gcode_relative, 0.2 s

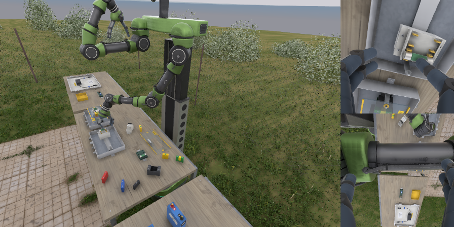R 239 -241 1634, 0 0 -100, 100 0 0, 126, tips 0 -75 146, 12 74 147, -12 74 147. L 465 -187 977, 1 0 -100, 100 5 1, 59, tips 0 38 147, 12 -39 147, -12 -38 146. Base. Camera 814 943 1800, -58 -62 -54, -75 66 4

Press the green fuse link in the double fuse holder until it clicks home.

T1 G91 G1 X0.3 Y-0.5 Z-0.1
T2 G91 G1 X-2.3 Y9.3 Z7.5 A0.1 B-0.7 C7.7 S91.1
T2 M100 (thumb) 0.0 20.5 -2.5
T2 M100 (index) 0.0 -16.7 0.0
T2 M100 (middle) 0.0 -17.0 0.0
